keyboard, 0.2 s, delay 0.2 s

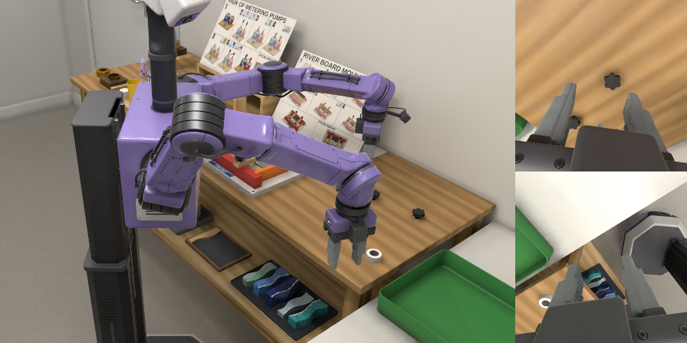R 214 772 946, 0 100 1, -95 0 -30, 46. L 350 798 1445, 0 100 0, 19 0 98, 56. Base. Camera 958, 2 51 86, 100 -4 0

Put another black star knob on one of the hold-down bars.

R> d1 r1 w1 L> w1 B 0 0 -1.7
